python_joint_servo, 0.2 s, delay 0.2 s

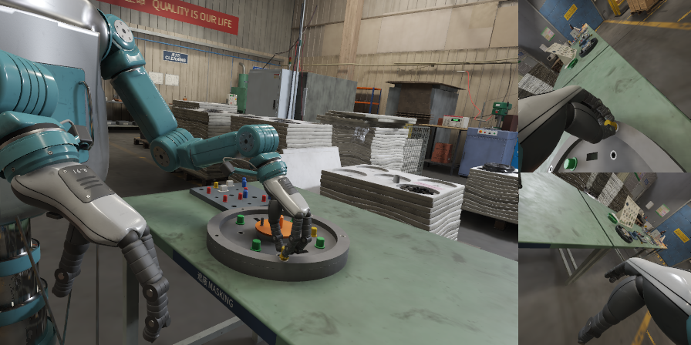R joints 19 11 -11 121 6 -96 15, 473 -206 137, 0 0 -100, 100 0 0, 96, tips 15 -12 123, 21 106 124, 4 106 125. L joints 32 12 -21 88 20 -72 2, 562 157 66, 0 0 -100, -94 33 0, 5, tips 15 -36 124, 24 -56 126, 6 -57 125. Torso joints 352. Base. Camera 693 -434 342, -31 93 -21, 94 34 9
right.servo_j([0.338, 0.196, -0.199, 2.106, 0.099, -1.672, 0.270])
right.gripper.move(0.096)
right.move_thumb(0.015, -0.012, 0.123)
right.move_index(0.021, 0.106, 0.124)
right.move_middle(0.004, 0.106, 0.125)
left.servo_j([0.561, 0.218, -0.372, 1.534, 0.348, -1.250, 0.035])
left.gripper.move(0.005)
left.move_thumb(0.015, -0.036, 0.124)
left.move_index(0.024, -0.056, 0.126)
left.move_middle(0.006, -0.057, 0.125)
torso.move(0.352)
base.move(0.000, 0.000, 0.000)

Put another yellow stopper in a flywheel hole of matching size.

left.servo_j([0.558, 0.217, -0.372, 1.526, 0.347, -1.241, 0.033])
left.gripper.move(0.008)
left.move_thumb(0.015, -0.035, 0.124)
left.move_index(0.024, -0.058, 0.126)
left.move_middle(0.006, -0.058, 0.125)
